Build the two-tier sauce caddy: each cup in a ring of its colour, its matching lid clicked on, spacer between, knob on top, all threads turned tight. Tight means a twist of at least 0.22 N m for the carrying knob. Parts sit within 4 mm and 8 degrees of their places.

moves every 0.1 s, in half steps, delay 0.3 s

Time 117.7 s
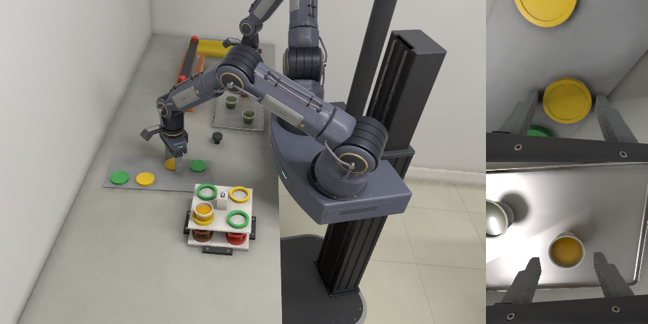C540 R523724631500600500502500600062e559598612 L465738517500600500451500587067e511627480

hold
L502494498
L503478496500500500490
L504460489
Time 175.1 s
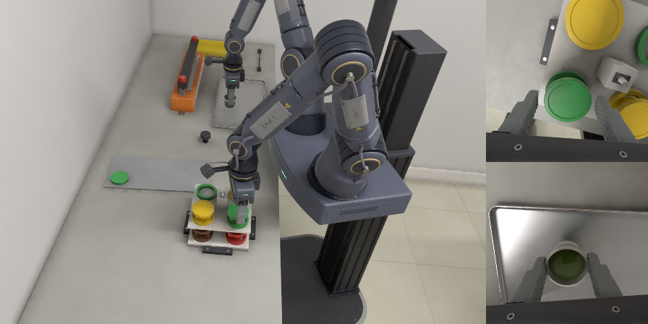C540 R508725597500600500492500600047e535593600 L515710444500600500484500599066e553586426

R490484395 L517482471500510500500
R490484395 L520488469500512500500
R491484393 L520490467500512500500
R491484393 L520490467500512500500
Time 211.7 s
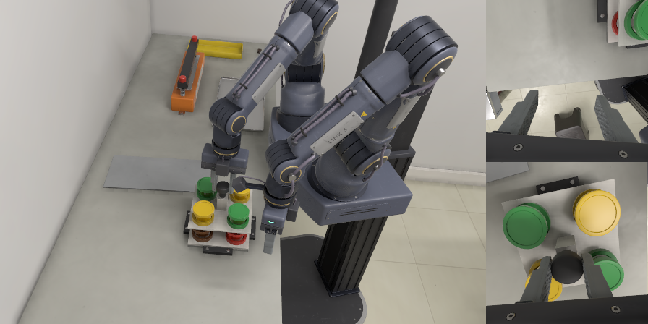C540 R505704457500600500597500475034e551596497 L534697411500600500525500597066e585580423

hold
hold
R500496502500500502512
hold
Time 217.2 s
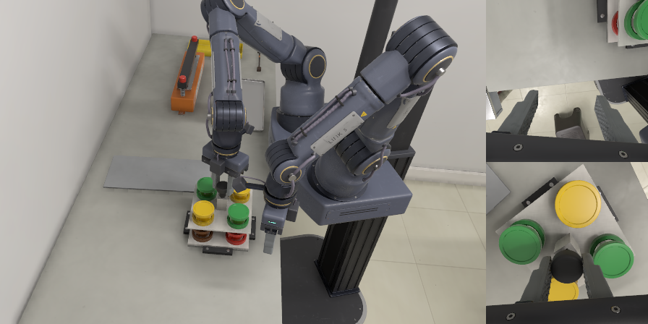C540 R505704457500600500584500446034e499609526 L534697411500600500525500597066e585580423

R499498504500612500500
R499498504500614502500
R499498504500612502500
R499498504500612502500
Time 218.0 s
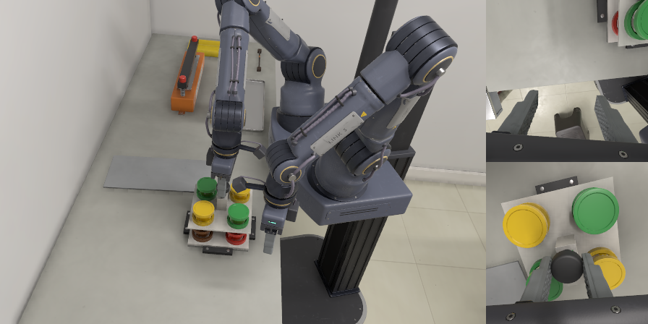C540 R505704457500600500472500404034e508601522 L534697411500600500525500597066e585580423

R499498506500610502500
R499498506500612502500
R499498506500614502500
R501498506500614502500
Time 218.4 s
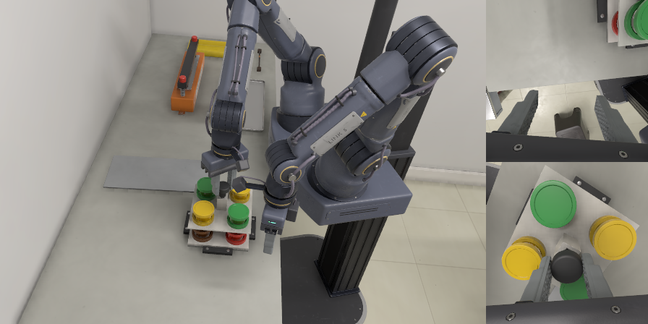C540 R505704457500600500411500455034e515597518 L534697411500600500525500597066e585580423

R501498506500614502500
R501498506502612500500
R501498504502610500500
R501498504500614500500
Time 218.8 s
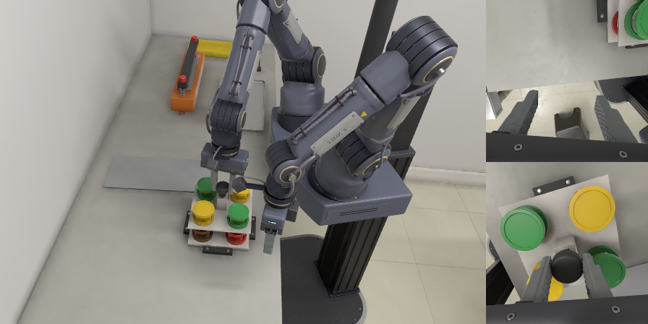C540 R505704457500600500406500533034e523594514 L534697411500600500525500597066e585580423

R501498504500614500500
R501498504500614500500e550498472
R501498504500610500500
R501498504500610500500
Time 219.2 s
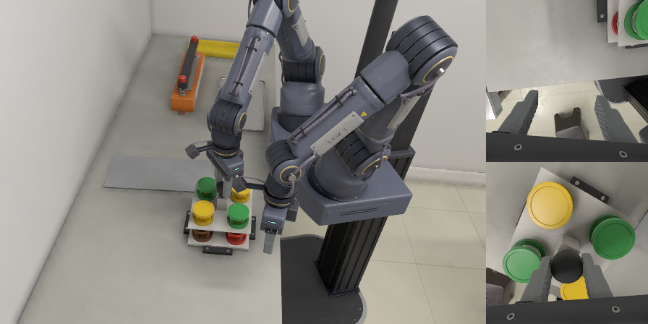C540 R505704457500600500459500591034e530593510 L534697412500600500525500597066e585580423

R501498504500610500500
R501498504500612500500
R502498502500608500500
R502496502502612500500
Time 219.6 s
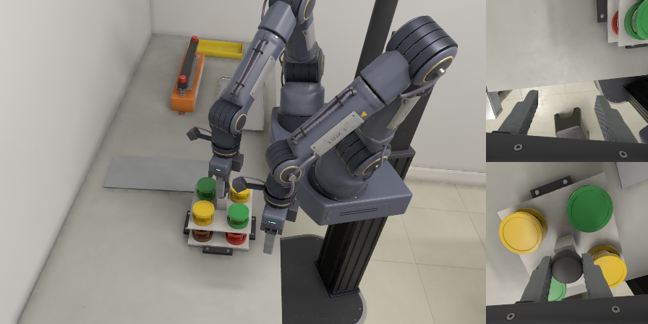C540 R505704457500600500538500592034e540593504 L534697411500600500525500597066e585580423

R502496502502612500500
R502496502500610500500
R500496502500612500500
R500496502500610500500
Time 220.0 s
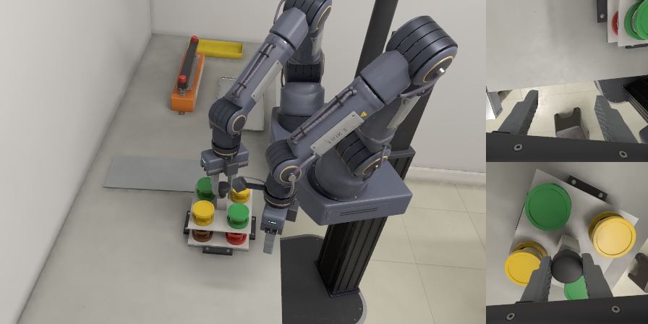C540 R505704457500600500594500535034e548595499 L534697412500600500525500597066e585580423

R500496502500608500500e544526471
R500496502500574502500
R500496502500532502500
hold
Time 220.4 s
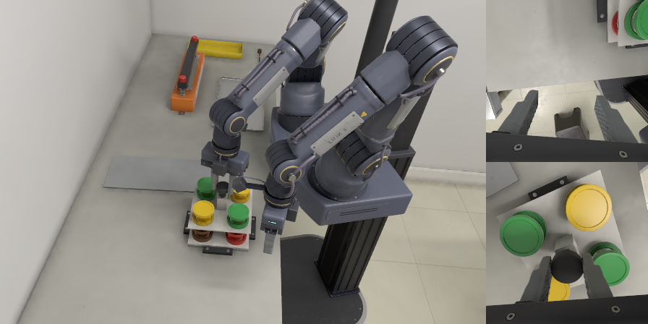C540 R505704457500600500590500456034e557599493 L534697411500600500525500597066e585580423

hold
R500496502500500502512
hold
hold
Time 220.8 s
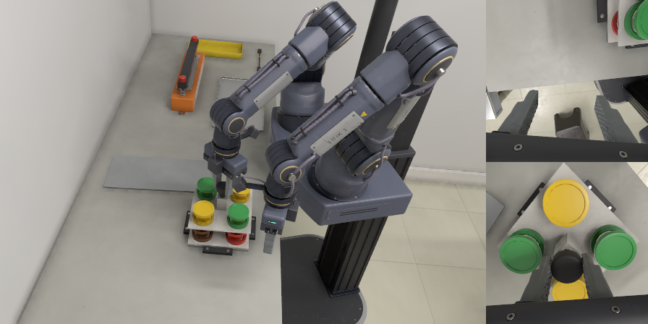C540 R505704457500600501570500429034e561602490 L534697412500600500525500597066e585580423

hold
R502500502500482500500
R501500504500440500500
R501498504500406500500
R502498502500394500500
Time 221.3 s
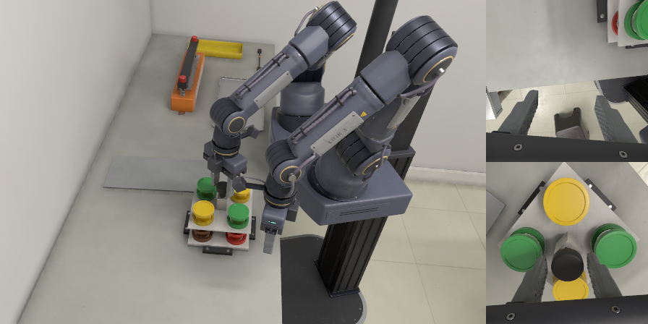C540 R504703457499600500570501429046e561601491 L534697411500600500525500597066e585580423

R502498502500390500500
R502500502500390500500
R502500502502390500500e466488520
R502498502500388500500
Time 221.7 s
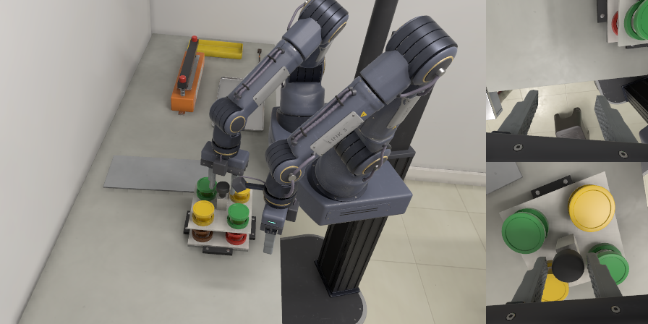C540 R504703457499600500598501480046e555598495 L534697412500600500525500597066e585580423

R502498502500392500500
R502498502500390500500
R502498502502392500500
R502498502500392500500
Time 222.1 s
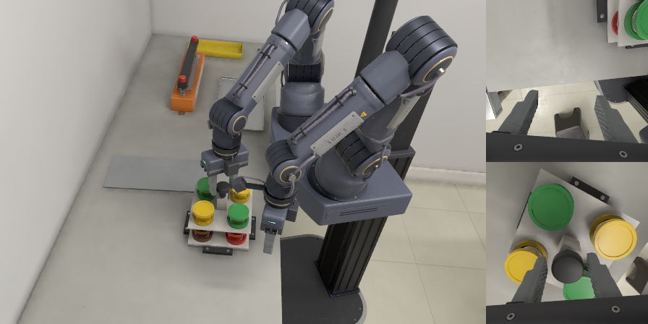C540 R505704457499600500582500557046e547595500 L534697411500600500525500597066e585580423

R502498502500388498500
R502498502500392500500
R502500502500390500500
R502500502502390500500
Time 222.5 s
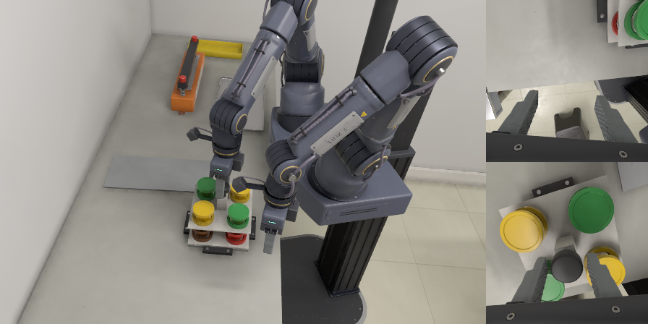C540 R505704457499600500515500599046e538593505 L534697411500600500525500597066e585580423

R502498502502390500500
R502498502500390500500
R501498504500390500500
R501498504500388500500
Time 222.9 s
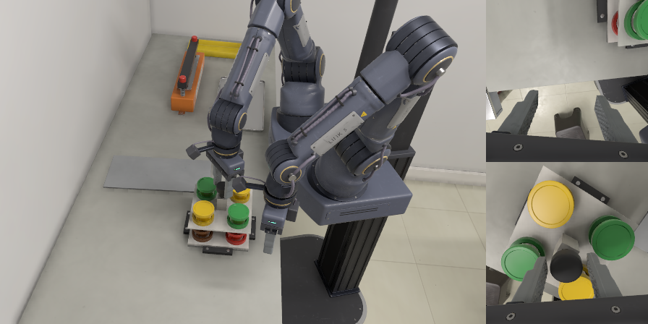C540 R504704457500600500438499579046e530593510 L534697412500600500525500597066e585580423

R502500502500390500500
R502500502500392500500
R502500502500390500500e469512513
R502498502500390500500
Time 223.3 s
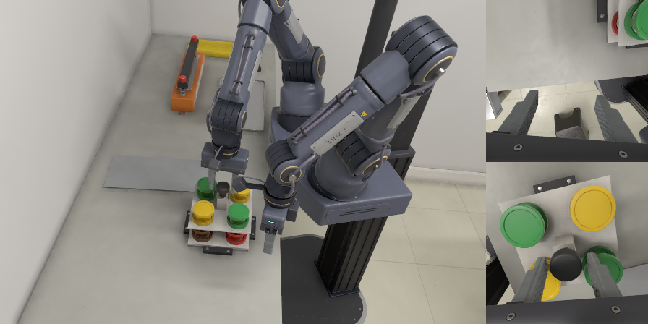C540 R504703457499600500400499509046e522594515 L534697412500600500525500597066e585580423

R502498502502390500500
R502498502502390500500
R502498502500388500500
R502500502500390500500
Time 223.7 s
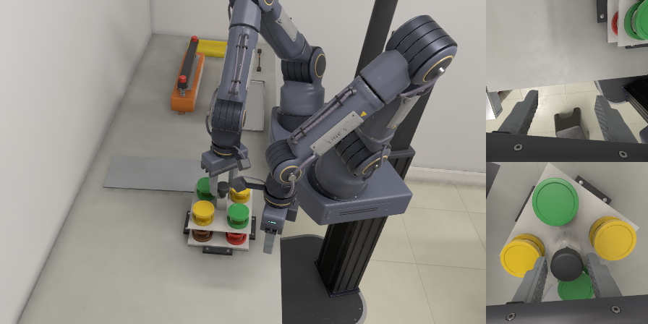C540 R505704457500600500425500434046e515597519 L534697411500600500525500597066e585580423

R502500502500392500500
R502500502500390500500
R502498502500390500500
R502498502500388498500
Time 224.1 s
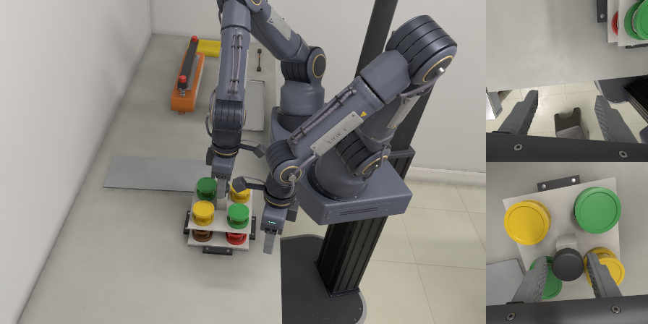C540 R505703457499600501496501400046e508601522 L534697412500600500525500597066e585580423

R502498502500406500500
R502500502500448500500
hold
hold
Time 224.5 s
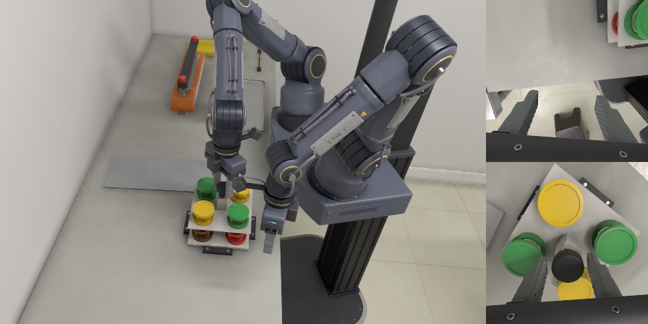C540 R505703457500600500570501428046e501606525 L534697412500600500525500597066e585580423

hold
R502498502500500500480
hold
hold
hold
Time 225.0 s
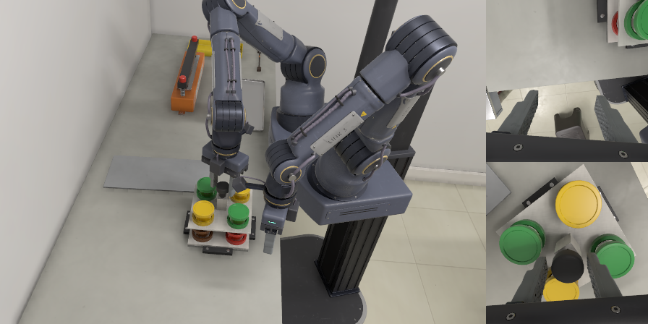C540 R505704457500600501584501446046e499608526 L534697411500600500525500597066e585580423

hold
hold
R499498504500516500500
R500498502500556502490
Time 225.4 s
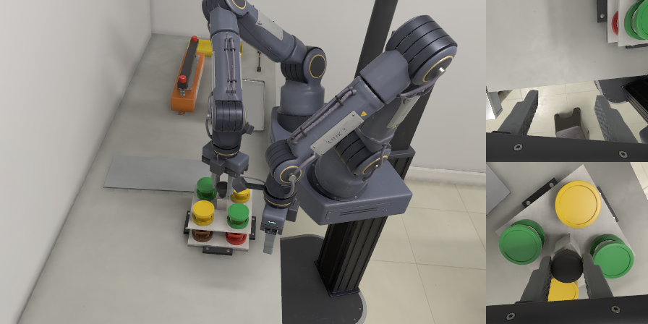C540 R505704457500600501584500446034e499608526 L534697411500600500525500597066e585580423

R500498502500592502500
R499498504500606502500
R499498504500604502500
R499498504500604502500
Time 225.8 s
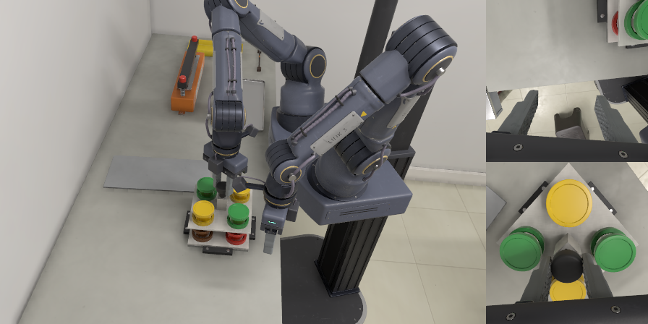C540 R505704457500600501567500426034e501607525 L534697412500600500525500597066e585580423

R499498504500606502500
R499498504500608502500
R499498504500606502500
R499498504500604502500
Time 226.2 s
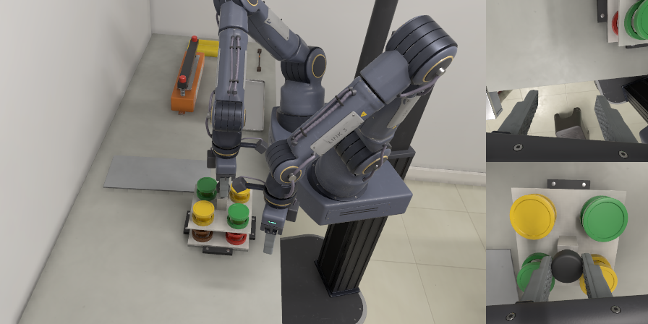C540 R505704457500600500497500400033e506602522 L534697411500600500525500597066e585580423

R499498504500606502500
R499498506500606502500
R499498506500606502500
R499498506500604502500
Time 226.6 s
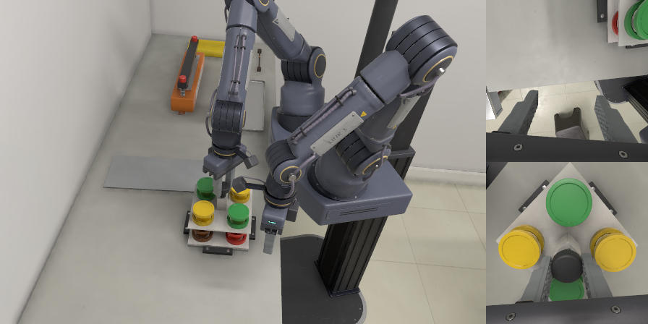C540 R505704457500600500428500431033e513598519 L534697411500600500525500597066e585580423

R499498506500608502500
R501498506500608502500
R501498506500608502500
R501498506502604500500
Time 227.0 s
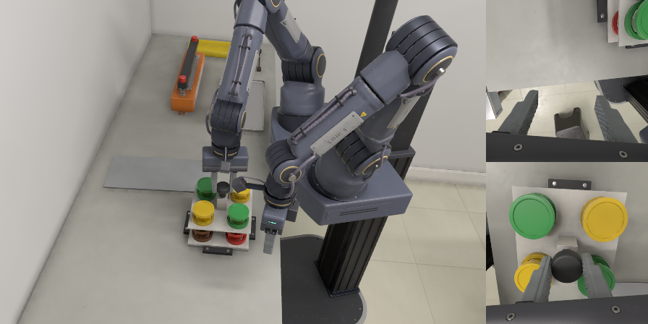C540 R505704457500600500400500500033e520595516 L534697411500600500525500597066e585580423

R501498506502604500500
R501498504502604500500
R501498504500606500500
R501498504500606500500
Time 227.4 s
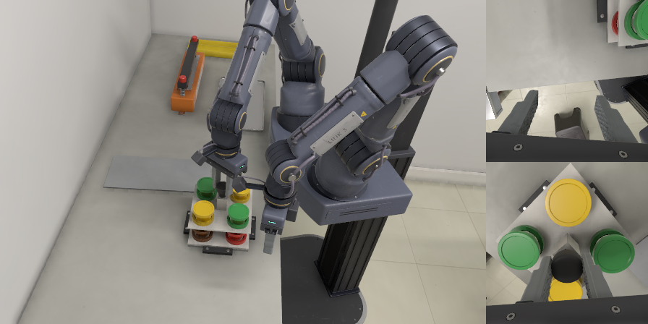C540 R505704457500600500430500571033e527593512 L534697411500600500525500597066e585580423

R501498504500606500500
R501498504500604500500
R501496504500604500500e547506474
R501496504500606500500
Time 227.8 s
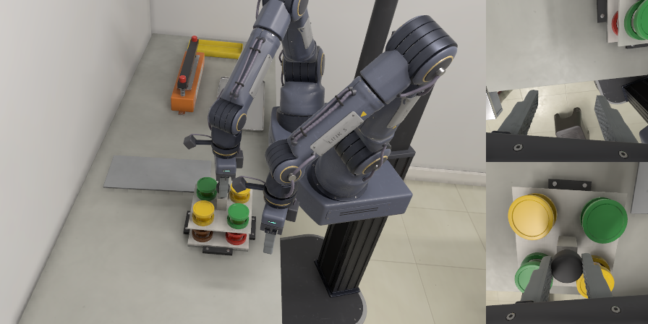C540 R504704457500600500500500600033e535593507 L534697411500600500525500597066e585580423

R502496502500606502500
R502496502500606502500
R502496502500604500500
R502496502500604500500
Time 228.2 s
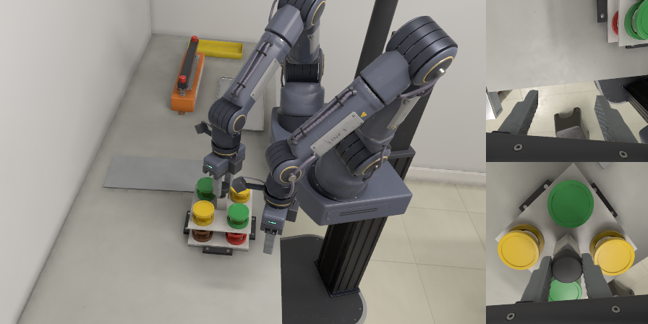C540 R505704457500600500570500571033e544594502 L534697411500600500525500597066e585580423

R502496502500604500500
R500496502500606500500
R500496502500590500500
R500496502500552502500
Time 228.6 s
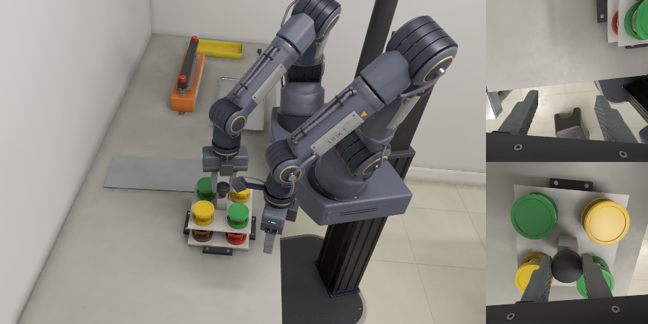C540 R505704457500600500600500503033e552596497 L534697411500600500525500597066e585580423

hold
hold
hold
hold
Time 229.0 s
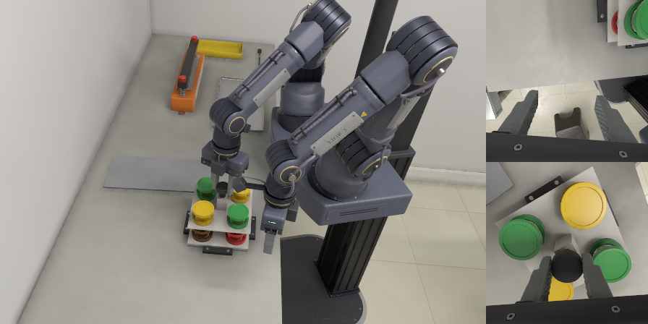C540 R505704457500600500589500455034e558599493 L534697411500600500525500597066e585580423

R500496502500504500520
hold
hold
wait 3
R503492505
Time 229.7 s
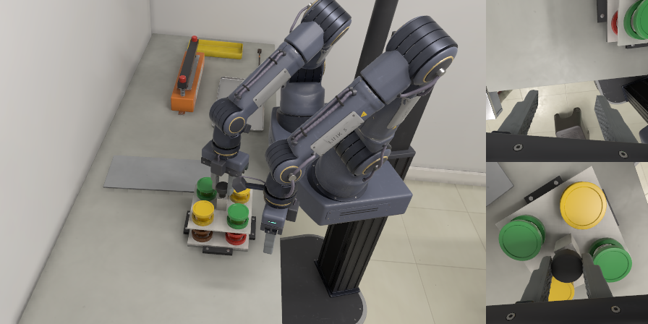C540 R505704457500600500589500454037e558600493 L534697411500600500525500597066e585580423

R503474507
R499460518500492500500
R493460541500480500500
R487468565500470500500
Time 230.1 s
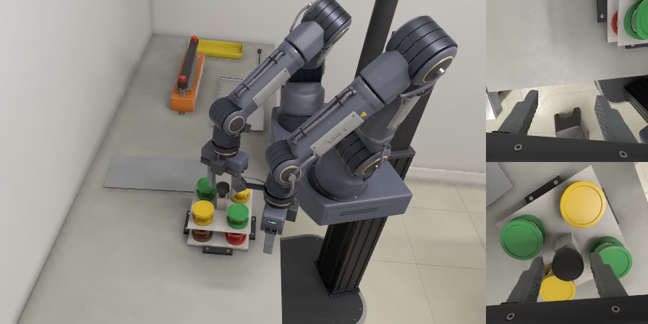C540 R504703457500600500588500453053e558599493 L534697411500600500525500597066e585580423

R482476578500464500500
R482482580500464500500
R482484580500464500500
R482484580500464500500
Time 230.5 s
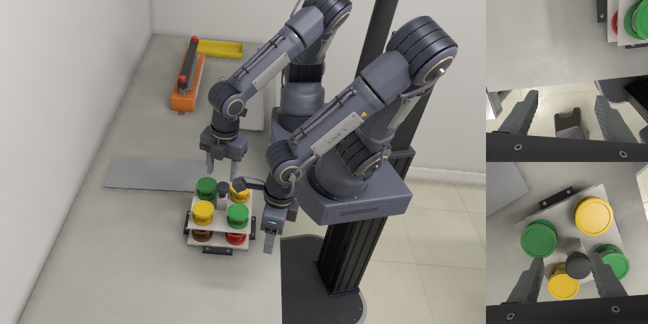C540 R503695464500600500594500465053e557593500 L534697411500600500525500597066e585580423

R482484578500464500500
R485486573500466500500
R488488555500474500500
R494492535502484500500
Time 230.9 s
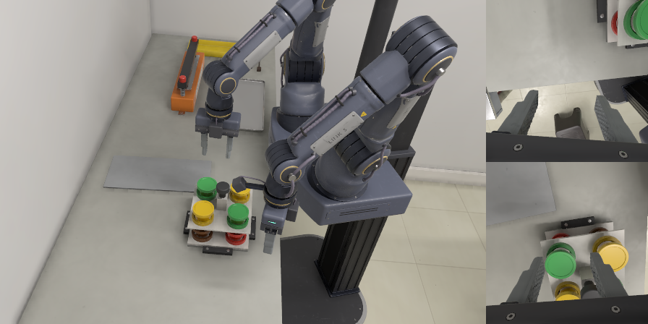C540 R499692481500600499600500491053e552585512 L534697412500600500525500597066e585580423

R499496516
hold
hold
hold
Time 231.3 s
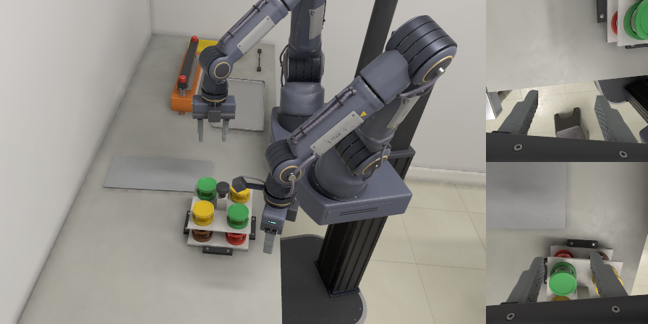C540 R496690493500600499599500511053e549581521 L533697412500600500525500597066e585580423

hold
hold
hold
hold
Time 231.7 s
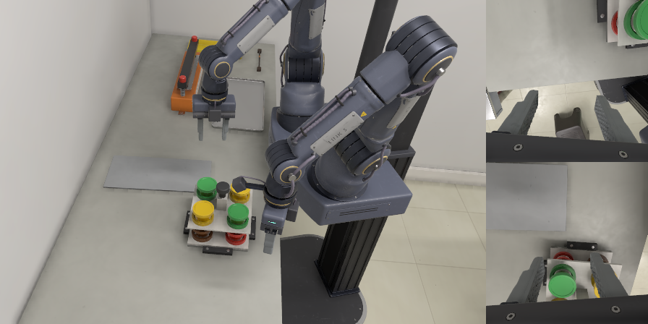C540 R496690493500600500599500511053e549581522 L534697411500600500525500597066e585580423

hold
hold
hold
hold
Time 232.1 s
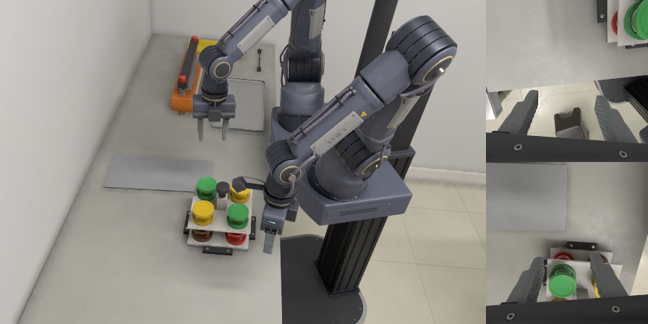C540 R496690493500600500599500511053e549581521 L533697411500600500525500597066e585580423

hold
hold
hold
hold
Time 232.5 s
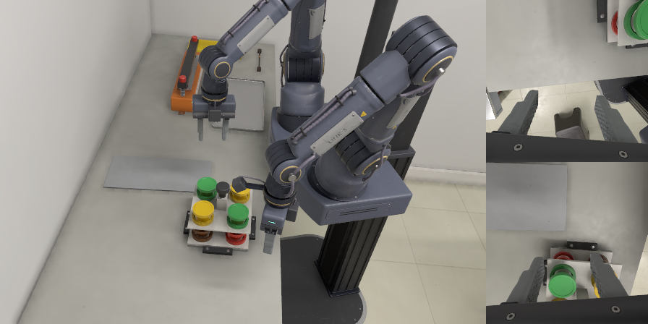C540 R496690493500600500599500511053e549581521 L533697411500600500525500597066e585580423

done
